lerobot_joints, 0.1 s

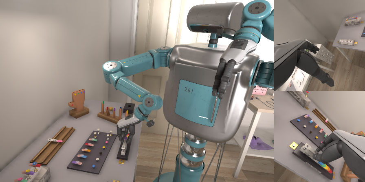R joints 81 32 -102 118 48 -110 147, 419 -188 57, 0 0 -100, 53 -85 0, 1, tips 15 35 124, 16 57 126, 7 45 63. L joints 113 39 -61 130 86 -112 86, 385 139 393, 0 0 -100, -100 0 0, 96, tips 15 12 123, 21 -106 124, 4 -106 125. Torso joints 301. Base. Camera 900 227 532, -74 -57 -35, -63 77 7
{"right_j1.pos": 81.4, "right_j2.pos": 32.3, "right_j3.pos": -102.4, "right_j4.pos": 118.4, "right_j5.pos": 47.8, "right_j6.pos": -110.0, "right_j7.pos": 146.5, "right_grip.pos": 1, "right_thumb_x.pos": 15.2, "right_thumb_y.pos": 34.8, "right_thumb_z.pos": 124.2, "right_index_x.pos": 15.8, "right_index_y.pos": 57.1, "right_index_z.pos": 125.9, "right_middle_x.pos": 6.7, "right_middle_y.pos": 44.6, "right_middle_z.pos": 63.2, "left_j1.pos": 112.8, "left_j2.pos": 39.0, "left_j3.pos": -61.1, "left_j4.pos": 129.9, "left_j5.pos": 86.1, "left_j6.pos": -112.0, "left_j7.pos": 85.9, "left_grip.pos": 100, "left_thumb_x.pos": 15.2, "left_thumb_y.pos": 12.0, "left_thumb_z.pos": 123.1, "left_index_x.pos": 21.2, "left_index_y.pos": -105.7, "left_index_z.pos": 124.2, "left_middle_x.pos": 4.1, "left_middle_y.pos": -106.2, "left_middle_z.pos": 125.3, "t1.pos": 300.6, "forward.pos": 0.0, "left.pos": 0.0, "turn_left.pos": 0.0}

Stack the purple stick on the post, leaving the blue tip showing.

{"right_j1.pos": 80.7, "right_j2.pos": 32.2, "right_j3.pos": -102.9, "right_j4.pos": 117.7, "right_j5.pos": 47.0, "right_j6.pos": -109.4, "right_j7.pos": 146.5, "right_grip.pos": 0, "right_thumb_x.pos": 16.1, "right_thumb_y.pos": 42.2, "right_thumb_z.pos": 122.0, "right_index_x.pos": 17.1, "right_index_y.pos": 48.8, "right_index_z.pos": 123.3, "right_middle_x.pos": 6.7, "right_middle_y.pos": 44.6, "right_middle_z.pos": 63.0, "left_j1.pos": 112.8, "left_j2.pos": 38.9, "left_j3.pos": -61.1, "left_j4.pos": 129.9, "left_j5.pos": 86.1, "left_j6.pos": -112.0, "left_j7.pos": 85.9, "left_grip.pos": 100, "left_thumb_x.pos": 15.2, "left_thumb_y.pos": 12.0, "left_thumb_z.pos": 123.1, "left_index_x.pos": 21.2, "left_index_y.pos": -105.7, "left_index_z.pos": 124.2, "left_middle_x.pos": 4.1, "left_middle_y.pos": -106.2, "left_middle_z.pos": 125.3, "t1.pos": 300.6, "forward.pos": 0.2, "left.pos": 0.0, "turn_left.pos": 0.0}
